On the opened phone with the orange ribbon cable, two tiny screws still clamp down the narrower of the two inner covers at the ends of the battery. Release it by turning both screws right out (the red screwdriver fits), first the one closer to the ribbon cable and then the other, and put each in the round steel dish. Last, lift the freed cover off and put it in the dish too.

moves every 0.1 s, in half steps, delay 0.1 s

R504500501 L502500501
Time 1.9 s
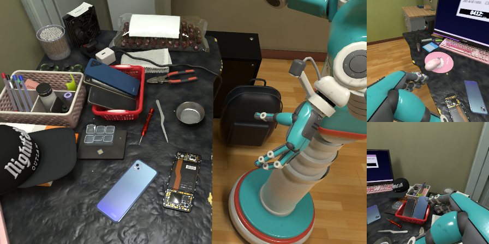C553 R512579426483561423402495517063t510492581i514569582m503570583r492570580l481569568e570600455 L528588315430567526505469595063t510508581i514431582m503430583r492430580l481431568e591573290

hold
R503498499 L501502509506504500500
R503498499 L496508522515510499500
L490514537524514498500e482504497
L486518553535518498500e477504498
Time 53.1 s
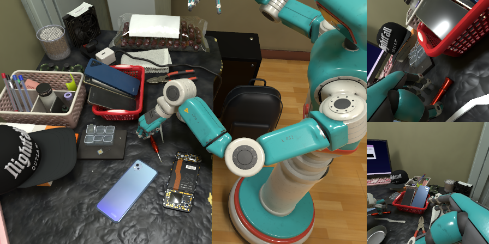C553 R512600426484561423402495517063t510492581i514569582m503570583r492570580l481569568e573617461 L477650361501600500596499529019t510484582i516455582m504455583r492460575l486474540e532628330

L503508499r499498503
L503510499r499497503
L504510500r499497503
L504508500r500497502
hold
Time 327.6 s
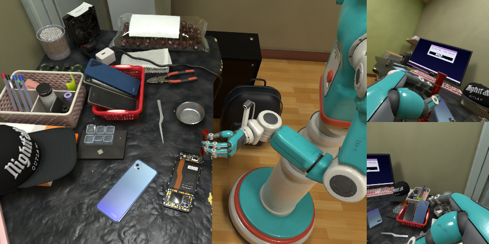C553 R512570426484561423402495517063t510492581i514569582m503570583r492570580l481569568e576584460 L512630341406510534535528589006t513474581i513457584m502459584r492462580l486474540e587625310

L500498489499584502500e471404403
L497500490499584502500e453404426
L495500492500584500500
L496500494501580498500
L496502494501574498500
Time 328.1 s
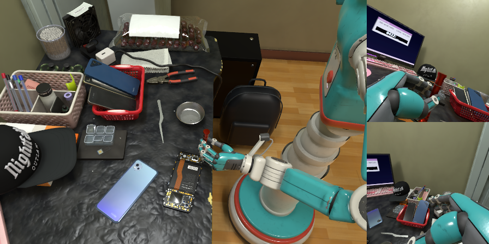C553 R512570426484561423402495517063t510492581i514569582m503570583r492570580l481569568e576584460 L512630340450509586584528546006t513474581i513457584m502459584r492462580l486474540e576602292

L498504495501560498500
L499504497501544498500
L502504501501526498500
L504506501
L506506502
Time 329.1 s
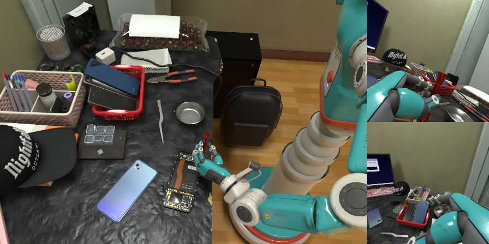C553 R512570426484561423402495517063t510492581i514569582m503570583r492570580l481569568e576584460 L512632339489510599596527508006t513474581i513457584m502459584r492462580l486474540e570602294

L506500502500470500500
L507500503500464500500
L506500502500464500500
L506500502500462500500
L505500504498462499500
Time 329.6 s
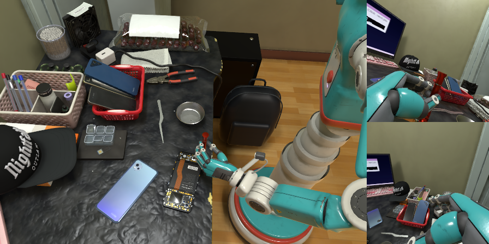C553 R512570426484561423402495517063t510492581i514569582m503570583r492570580l481569568e576584460 L512632340460509591589527536006t513474581i513457584m502459584r492462580l486474540e576604293

L507500505498462499500
L507500503500464500500
L506500502500464500500e532538523
L503500503500462500500
L505500504500462500500
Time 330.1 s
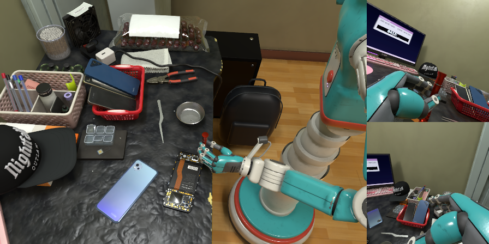C553 R512570426484561423402495517063t510492581i514569582m503570583r492570580l481569568e576584460 L511632340430509570570528566006t513474581i513457584m502459584r492462580l486474540e586614298

L505500504501464498500
L503500503501464498500
L503500503500462500500
L502500505500462500500
L504500506501464498500
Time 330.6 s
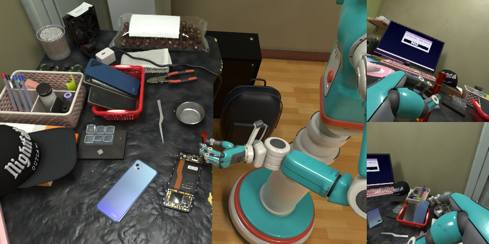C553 R512570426484561423402495517063t510492581i514569582m503570583r492570580l481569568e576584460 L511632341410510543544527585006t513474581i513457584m502459584r492462580l486474540e591624309

L505500504501464498500
L503500503500462500500
L501500503500462500500
L501500503500464500500
L501500503500464500500
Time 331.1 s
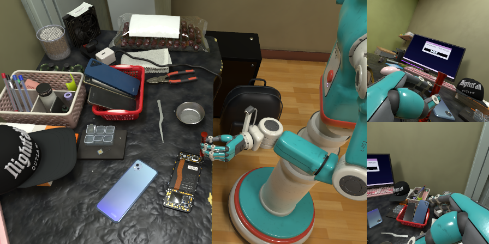C553 R512570426484561423402495517063t510492581i514569582m503570583r492570580l481569568e576584460 L511632341401510512514527595006t513474581i513457584m502459584r492462580l486474540e591632324

L501500503500462500500e478516552
L501500503500464500500
L501500503500464500500e464508538
L499500502502464501500e457504533
L500500500502466501500e459502529
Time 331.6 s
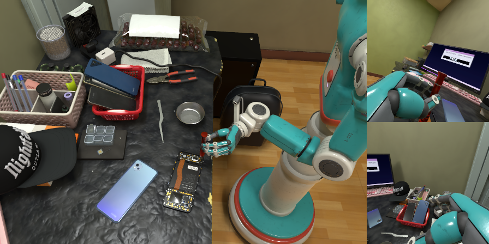C553 R512570426484561423402495517063t510492581i514569582m503570583r492570580l481569568e576584460 L511632342403510478482527594006t513474581i513457584m502459584r492462580l486474540e584634335

L500500500500478500500
L501500498
hold
hold
L501494496
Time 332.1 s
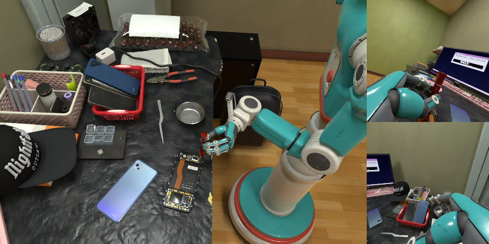C553 R512570426483561423402495517063t510492581i514569582m503570583r492570580l481569568e576584460 L511632341405510472475528593006t513474581i513457584m502459584r492462580l486474540e581635337

L503488497500504500500e494498489
L503486497500514500500e500496472
L506488496500528500500
L505492493500548500500
L504494491500564500500
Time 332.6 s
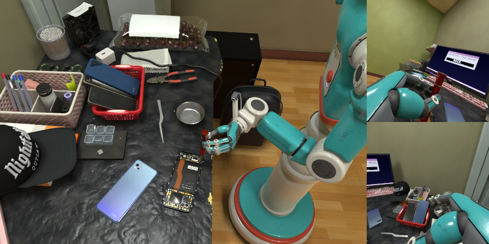C553 R512570426484561423402495517063t510492581i514569582m503570583r492570580l481569568e576584460 L511630341400510498501528596006t513474581i513457584m502459584r492462580l486474540e584633328

L504496491502574501500
L504498491502582501500
L502500490500584500500
L500498489499584502500e471402403
L497498490499586502500e453402426
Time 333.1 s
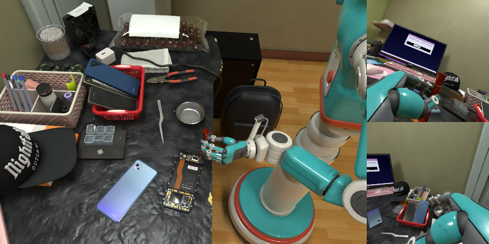C553 R512570426484561423402495517063t510492581i514569582m503570583r492570580l481569568e576584460 L512629341426509567567528569006t513474581i513457584m502459584r492462580l486474540e584614299

L495500492500584500500e446414452
L495502492501580498500
L496502494501574498500
L498504495501560498500
L501504498500544500500
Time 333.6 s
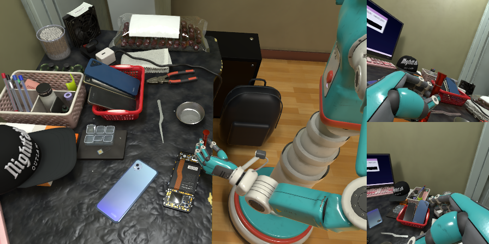C553 R512570426484561423402495517063t510492581i514569582m503570583r492570580l481569568e576584460 L512631340478510597594527519006t513474581i513457584m502459584r492462580l486474540e572600293

L502506501500526500500
L503506503
L503504503
L504504501
hold
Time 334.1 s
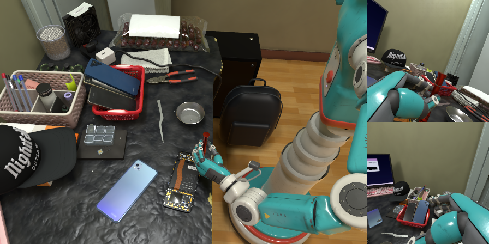C553 R512570426484561423402495517063t510492581i514569582m503570583r492570580l481569568e576584460 L512632340489510599596527508006t513474581i513457584m502459584r492462580l486474540e570602294

L504502501
hold
hold
L504494501
L504490501
L503494499498500499500
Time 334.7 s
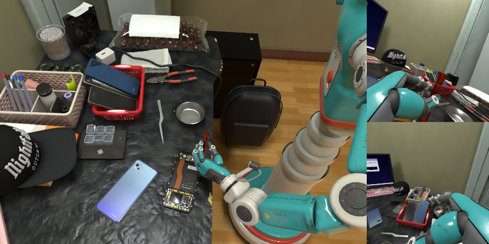C553 R512570426484561423402495517063t510492581i514569582m503570583r492570580l481569568e576584460 L512632340489510599596527508006t513474581i513457584m502459584r492462580l486474540e570601294

L503498497
L504502500
L504504501
hold
hold
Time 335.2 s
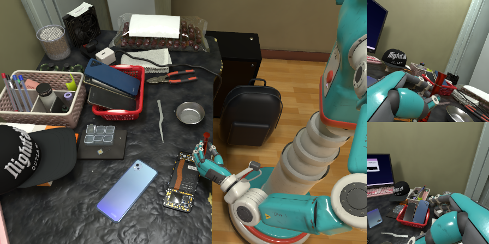C553 R512570426484561423402495517063t510492581i514569582m503570583r492570580l481569568e576584460 L512632339489510599596527508006t513474581i513457584m502459584r492462580l486474540e570601294

L503496499
L503492499
L502494501
L503500503
L503504503
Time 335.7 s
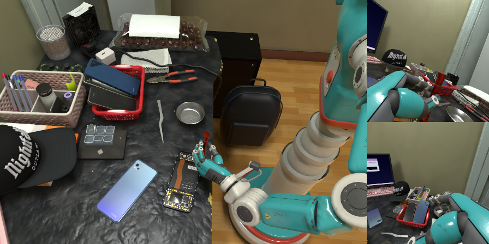C553 R512570426484561423402495517063t510492581i514569582m503570583r492570580l481569568e576584460 L512632339489510599596527508006t513474581i513457584m502459584r492462580l486474540e570601294

L504504501
hold
L502502501
hold
hold
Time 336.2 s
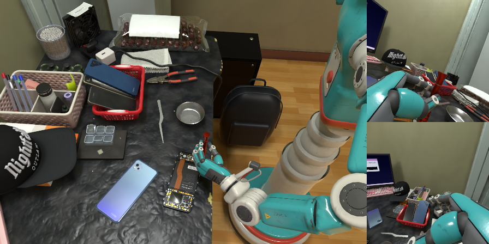C553 R512570426484561423402495517063t510492581i514569582m503570583r492570580l481569568e576584460 L512632340489510599596527508006t513474581i513457584m502459584r492462580l486474540e570602294

L504500501500484500500
L506500502500470500500
L507500503500464500500
L507500503500464500500
L506500502501464498500
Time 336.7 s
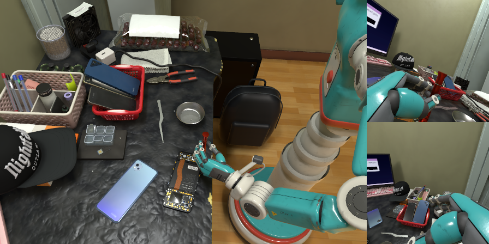C553 R512570426484561423402495517063t510492581i514569582m503570583r492570580l481569568e576584460 L512632340469510595592528527006t513474581i513457584m502459584r492462580l486474540e575603293

L506500502500462500500
L506500502500462500500
L506500502500464500500e534536517
L505500504500464500500
L505500504500462500500
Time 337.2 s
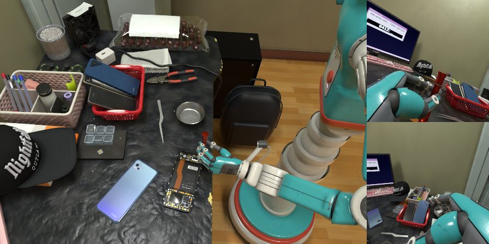C553 R512570426484561423402495517063t510492581i514569582m503570583r492570580l481569568e576584460 L512632340440510580578527556006t513474581i513457584m502459584r492462580l486474540e584611297

L505500504500462500500
L505500504500464500500
L503500503501464498500
L503500503501462498500
L503500503500462500500
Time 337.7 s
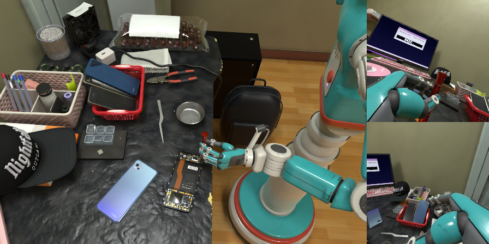C553 R512570426484561423402495517063t510492581i514569582m503570583r492570580l481569568e576584460 L511632341417510555556527579006t513474581i513457584m502459584r492462580l486474540e591622307

L502500505500464500500
L502500505500464500500
L503500503500462500500
L501500503500462500500
L501500503500464500500
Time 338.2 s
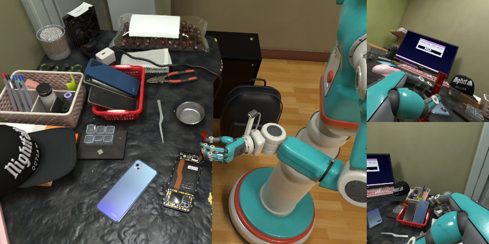C553 R512570426484561423402495517063t510492581i514569582m503570583r492570580l481569568e576584460 L511632341404510524526527593006t513474581i513457584m502459584r492462580l486474540e591631321

L501500503500464500500
L501500503500462500500e478516552
L501500503500462500500e470510544
L501500503501464498500e464506538
L499500502502464501500e460504536
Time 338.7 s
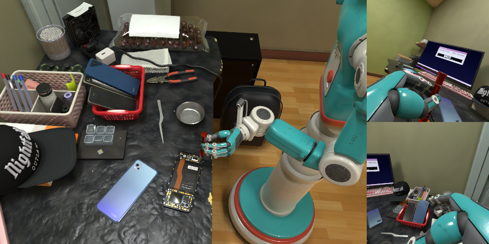C553 R512570426484561423402495517063t510492581i514569582m503570583r492570580l481569568e576584460 L511632342401510491494527596006t513474581i513457584m502459584r492462580l486474540e586634333

L499500502502466501500e460502532
L500500500500478500500
hold
hold
L501492496
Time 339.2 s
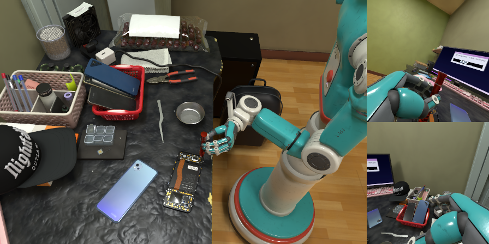C553 R512570426484561423402495517063t510492581i514569582m503570583r492570580l481569568e576584460 L511632342405510472476527593006t513474581i513457584m502459584r492462580l486474540e581634337

L504486495500502500500e494498487
L504484495500514500500
L505488493500528500500
L505492491500548500500
L505494491499564502500
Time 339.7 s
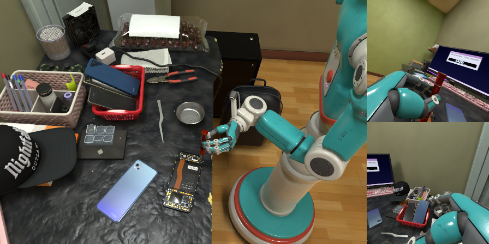C553 R512570426484561423402495517063t510492581i514569582m503570583r492570580l481569568e576584460 L511630341401510492495527596006t513474581i513457584m502459584r492462580l486474540e584633328

L506496489501576503500
L506500489500582500500e506430378
L505500491500584500500e488412386
L502500490500584500500
L499498491500584500500
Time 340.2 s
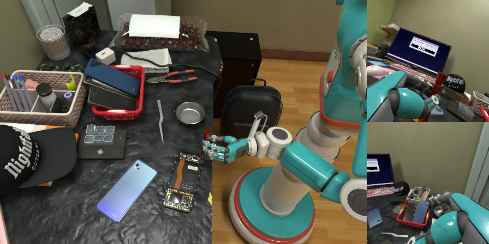C553 R512570426484561423402495517063t510492581i514569582m503570583r492570580l481569568e576584460 L513629341417509555555527579006t513474581i513457584m502459584r492462580l486474540e585614298

L498500493500584500500
L500502496500580500500
L498502495501574498500
L500502496501560498500
L501502496501544498500
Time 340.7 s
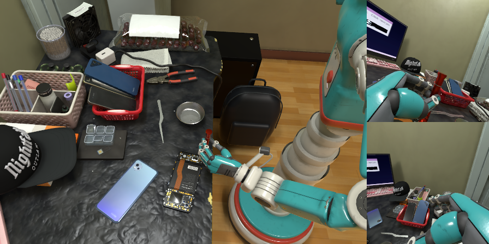C553 R512570426484561423402495517063t510492581i514569582m503570583r492570580l481569568e576584460 L513630340474510596593527523006t513474581i513457584m502459584r492462580l486474540e572599292

L502502501500526500500
L504500501500510500500
hold
L504496501
hold
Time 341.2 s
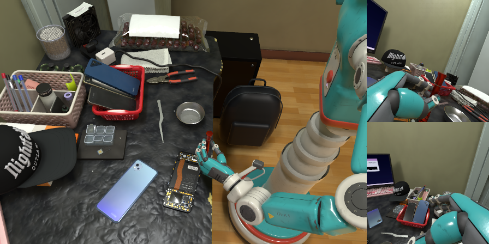C553 R512570426484561423402495517063t510492581i514569582m503570583r492570580l481569568e576584460 L513631340489510599596527507006t513474581i513457584m502459584r492462580l486474540e571599293

L497500501
L494504500
L496504500
L498504499
L502504501
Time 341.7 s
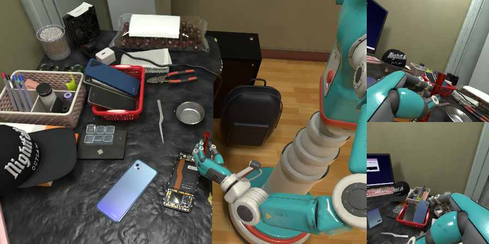C553 R512570426484561423402495517063t510492581i514569582m503570583r492570580l481569568e576584460 L512632339489510599596527508006t513474581i513457584m502459584r492462580l486474540e570601294

L504504501
L504502501
hold
hold
L504500501500484500500
L506500502500470500500
